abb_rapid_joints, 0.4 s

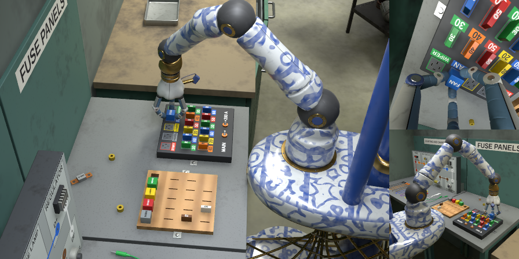R joints 1 40 -24 102 23 42 -134, 510 -154 49, 1 0 -100, -12 99 0, 28, tips 0 -19 143, 22 8 145, -22 8 145. Torso joints 518. Base. Camera 181 1155 1212, 14 -72 -68, -98 -20 1
MoveAbsJ [1.0,40.0,-23.8,101.7,22.8,42.5,-133.9], vmax, fine, tool0;
g_MoveTo 28.3;
Set_thumb [0.0,-19.2,142.7];
Set_index [22.1,8.5,144.6];
Set_middle [-22.1,8.3,144.8];
Set_torso [517.6];
Set_base [0.0,0.0,0.0];

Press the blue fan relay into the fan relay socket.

MoveAbsJ [-0.7,36.8,-24.9,101.9,21.0,45.3,-131.7], vmax, fine, tool0;
g_MoveTo 26.1;
Set_thumb [0.0,-15.8,141.7];
Set_index [22.7,9.0,145.0];
Set_middle [-22.2,8.6,144.5];
